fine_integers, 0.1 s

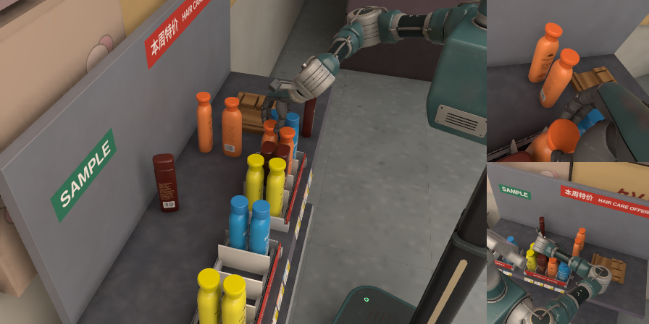R 493 94 224, 9 19 -98, 87 -50 -1, 36, tips 14 21 124, 24 72 125, 6 72 125, -10 43 55, -22 42 51. Base. Camera -17 996 975, 42 -63 -65, -83 -56 1
49308,9392,22435,-26083,-15089,-2672,3568,1447,2139,12397,2364,7221,12539,576,7193,12505,-1023,4283,5549,-2211,4210,5053,0,0,0

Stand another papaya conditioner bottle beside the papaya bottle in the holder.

49289,9380,21440,-26081,-15088,-2710,2124,1617,4333,11803,2208,6031,12272,577,6135,12177,-1055,4222,5605,-2147,4126,5101,0,-7,-1
